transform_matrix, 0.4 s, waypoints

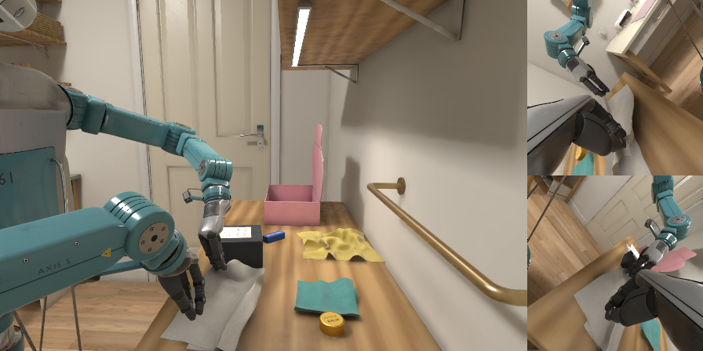R 482 -73 57, 21 5 -98, -1 100 4, 0, tips 14 42 125, 21 52 126, 4 50 125. L 495 91 58, 21 -4 -98, -1 100 -4, 0, tips 13 -36 125, 22 -46 124, 4 -49 125. Base. Camera 637 -543 378, -7 98 -19, 100 7 0
right matrix: -0.978 -0.012 0.208 0.482 -0.002 0.999 0.045 -0.073 -0.209 0.044 -0.977 0.057; gripper: 0.000; thumb: 0.014 0.042 0.125; index: 0.021 0.052 0.126; middle: 0.004 0.050 0.125
left matrix: -0.978 -0.008 0.210 0.495 -0.017 0.999 -0.040 0.091 -0.210 -0.042 -0.977 0.058; gripper: 0.000; thumb: 0.013 -0.036 0.125; index: 0.022 -0.046 0.124; middle: 0.004 -0.049 0.125
base: 0.000 0.000 0.000

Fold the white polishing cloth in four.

right matrix: -0.978 -0.012 0.208 0.482 -0.002 0.999 0.045 -0.074 -0.208 0.044 -0.977 0.057; thumb: 0.015 0.045 0.124; index: 0.021 0.049 0.125
left matrix: -0.978 -0.008 0.210 0.495 -0.017 0.999 -0.040 0.091 -0.210 -0.042 -0.977 0.057; gripper: 0.001; thumb: 0.016 -0.044 0.123; index: 0.021 -0.043 0.123; middle: 0.004 -0.048 0.124
